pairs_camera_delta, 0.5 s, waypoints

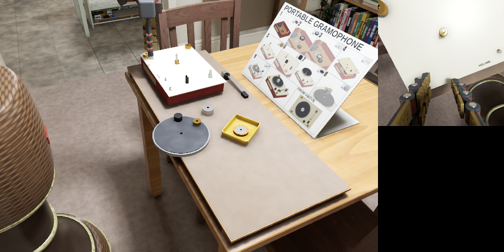R -137 -280 1108, -1 75 66, 7 66 -75, 37. Base. Camera 658, 0 -76 -65

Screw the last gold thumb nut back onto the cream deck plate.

position x=+61 y=+78 z=-81 rotation rx=+0.2 ry=-37.6 rz=-33.3 | base forward=+0 left=+0 turn_left=+0.0
